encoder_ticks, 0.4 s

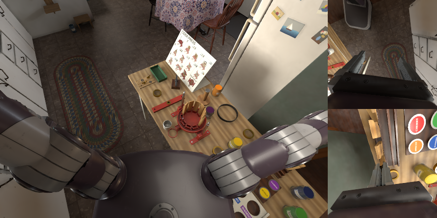R joints 67 75 10 52 0 42 -95, 261 -672 141, 0 0 -100, -46 89 0, 7. L joints 59 4 23 121 0 32 -59, 211 435 372, 0 0 -100, 1 100 0, 94. Torso joints 901. Base. Camera 8 -2 960, 50 0 -87, -1 -100 0
2816,2905,2165,2640,2048,2530,969,7,2714,2099,2312,3420,2043,2408,1380,94,901,0,0,2048

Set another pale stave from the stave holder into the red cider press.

2817,2750,2170,2736,2049,2585,968,0,2714,2099,2312,3420,2043,2408,1380,94,901,0,0,2048
